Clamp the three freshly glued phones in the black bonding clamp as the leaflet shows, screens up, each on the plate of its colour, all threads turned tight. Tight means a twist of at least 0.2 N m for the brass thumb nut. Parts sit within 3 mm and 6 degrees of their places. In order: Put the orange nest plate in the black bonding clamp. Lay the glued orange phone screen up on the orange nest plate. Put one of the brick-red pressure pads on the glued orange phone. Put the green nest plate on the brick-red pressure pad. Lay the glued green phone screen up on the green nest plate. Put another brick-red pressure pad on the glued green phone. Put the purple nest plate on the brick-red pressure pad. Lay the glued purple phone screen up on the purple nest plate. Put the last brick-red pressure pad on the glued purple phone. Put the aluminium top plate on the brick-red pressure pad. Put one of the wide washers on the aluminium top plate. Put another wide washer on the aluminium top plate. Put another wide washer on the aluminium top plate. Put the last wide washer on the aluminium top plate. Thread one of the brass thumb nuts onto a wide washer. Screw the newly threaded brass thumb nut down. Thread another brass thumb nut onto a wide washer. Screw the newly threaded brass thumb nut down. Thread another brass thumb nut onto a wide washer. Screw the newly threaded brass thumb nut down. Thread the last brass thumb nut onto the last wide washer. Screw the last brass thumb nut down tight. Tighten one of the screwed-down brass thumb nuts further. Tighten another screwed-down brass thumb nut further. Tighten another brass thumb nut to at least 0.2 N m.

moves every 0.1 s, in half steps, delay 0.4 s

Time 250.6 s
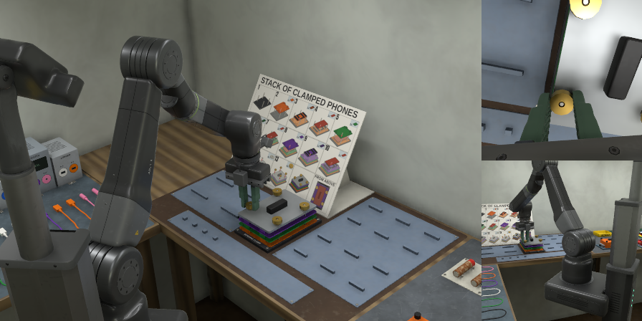C528 R492743641500600500571500429023e448620590

R497498500501552501500
R499498499501546501500
R499498499500528500500
hold
R499498499500504500500
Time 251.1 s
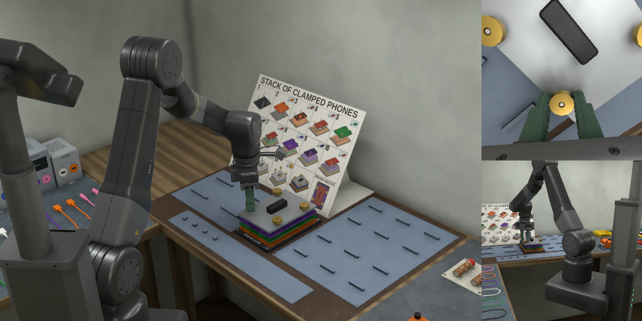C528 R492743641500600500502500400025e448620590

hold
R499498499501506499500
R499498499501522499500
R497498500500538500500
R497498500500548500500
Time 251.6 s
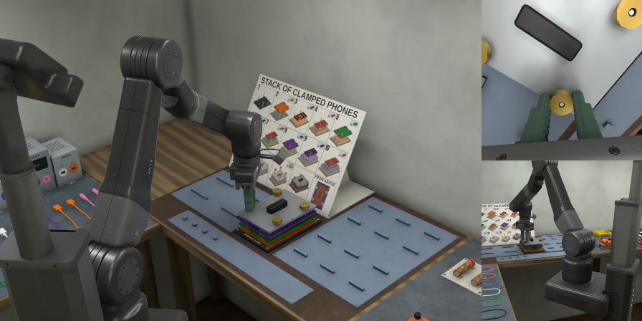C528 R492743641500600500481500402023e449620590

R499498499500548500500
R499498499500532500500
hold
hold
R499498499501502499514
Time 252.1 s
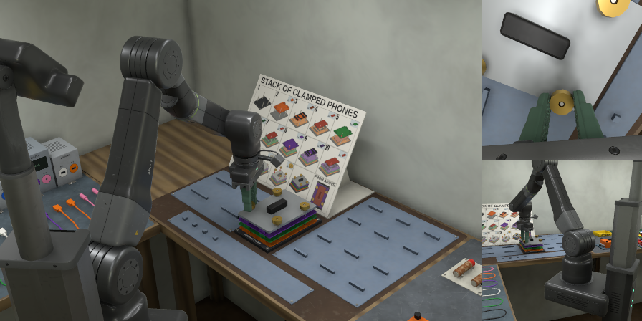C528 R492743641500600500457500410025e449620590

hold
hold
hold
R499498499500502500500
R499492499
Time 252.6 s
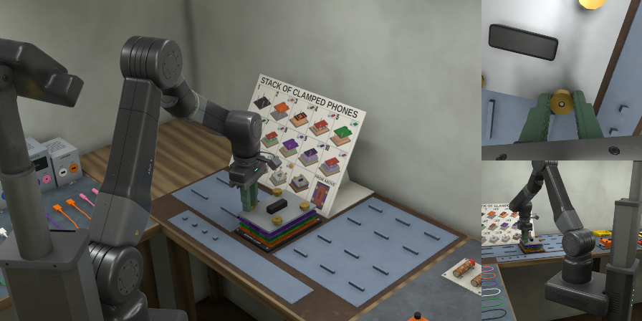C528 R492743641500600500449500414025e448620590

R499484499500492500500
R500474497500452500500
R500468497500408500500
R504470493500386500500
R510478485500382500500
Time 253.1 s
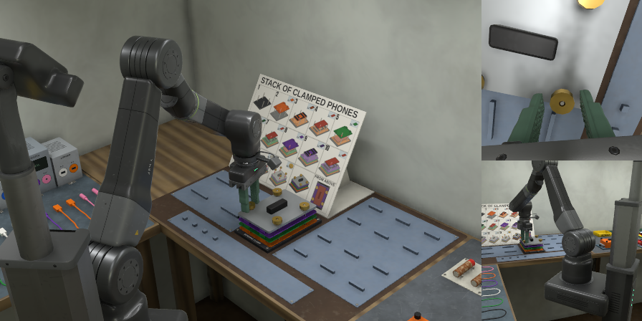C528 R492742641500600500448500414039e448619590

R516488476500382500500
R522494471500382500500
R529498464500380500500
R533500459500380500500
R535500455500382500500
